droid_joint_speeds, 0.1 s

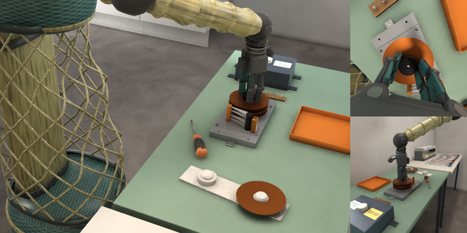R joints 89 22 67 87 -90 -67 -159, 786 -1 917, 1 0 -100, 69 -72 0, 44. Torso joints 810. Camera 1088 -1363 1701, -32 78 -54, 92 40 3

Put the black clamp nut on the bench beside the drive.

[0.02, -0.01, -0.01, 0.00, 0.02, -0.03, -0.04, 0.68, -0.002]
